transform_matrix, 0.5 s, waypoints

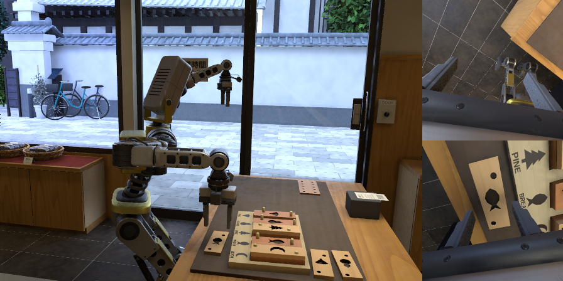R 199 -562 924, 0 0 -100, 92 -39 0, 62. L 432 377 1220, 0 0 -100, 0 -100 0, 110. Base. Camera -35 -1646 1403, 19 96 -19, 98 -19 2
right matrix: 0.392 0.920 0.002 0.199 0.920 -0.392 0.003 -0.562 0.004 0.000 -1.000 0.924; gripper: 0.062
left matrix: 1.000 0.001 0.001 0.432 0.001 -1.000 0.000 0.377 0.001 0.000 -1.000 1.220; gripper: 0.110
base: 0.000 0.000 0.000

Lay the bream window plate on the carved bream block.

right matrix: 0.392 0.920 -0.001 0.200 0.920 -0.392 0.004 -0.563 0.003 -0.003 -1.000 0.867
left matrix: 1.000 0.001 0.001 0.432 0.001 -1.000 0.000 0.376 0.001 0.000 -1.000 1.220
